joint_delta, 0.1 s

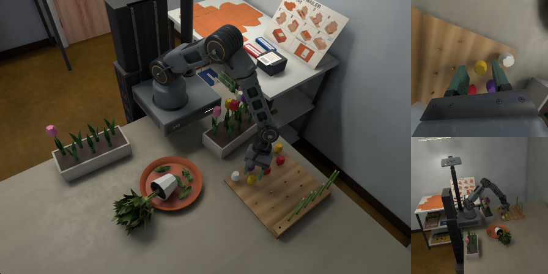R joints -18 43 103 -39 36 109, 532 81 103, 19 -32 -93, -86 -51 0, 47. Torso joints 516. Base. Camera 894 -476 1058, -49 41 -77, 59 81 5

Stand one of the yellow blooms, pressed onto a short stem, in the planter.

R496507493499498503500 B500500500
